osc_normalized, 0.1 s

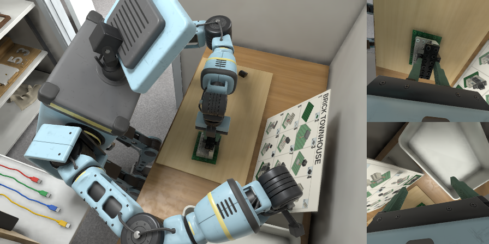R 620 -268 213, -1 -1 -100, -52 -85 1, 110. L 445 -3 106, 0 1 -100, 100 -2 0, 31. Base. Camera 490 -487 986, -16 51 -85, 97 23 -4

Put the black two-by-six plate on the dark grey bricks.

[0.000, 0.000, 0.000, 0.000, 0.000, 0.000, -1.00, 0.005, 0.000, -0.014, -0.004, 0.006, -0.007, 1.00, 0.000, 0.000, 0.000]
